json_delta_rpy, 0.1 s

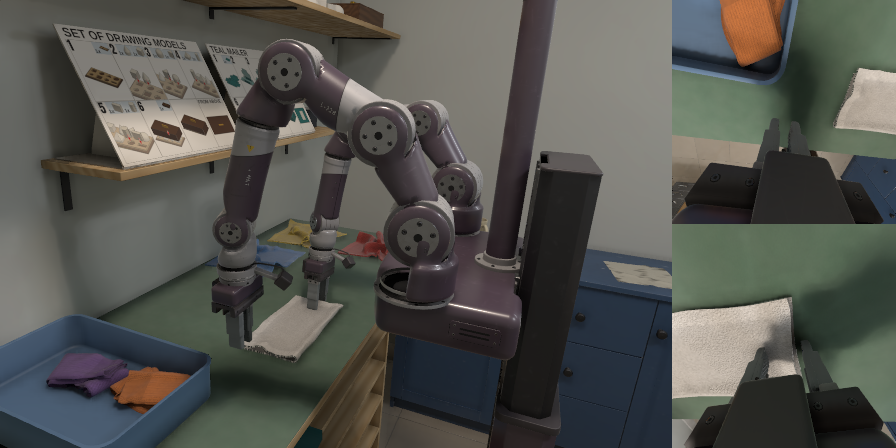R 392 -181 876, 1 11 -99, 0 -99 -11, 48. L 366 232 990, 0 -5 -100, -1 -100 5, 16. Base. Camera -77 902 1463, 35 -89 -29, -92 -38 5

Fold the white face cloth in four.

{"right": {"grip": 0.46}}
